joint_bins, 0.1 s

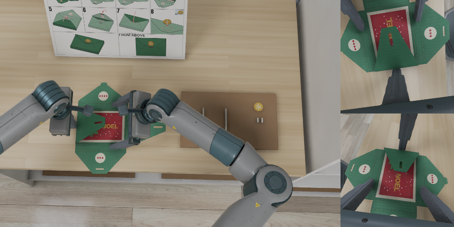R joints 50 64 -54 105 -86 65 -37, 593 -304 17, 20 53 -82, 93 -36 0, 122. L joints 88 -12 -97 56 -89 84 -43, 640 -180 25, 0 0 -100, -93 36 0, 0. Torso joints 606. Base. Camera 219 -338 1335, 26 -10 -96, -35 -94 0

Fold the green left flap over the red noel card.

128 128 128 128 128 128 128 243 128 134 133 134 132 125 128 0 128 128 128 128
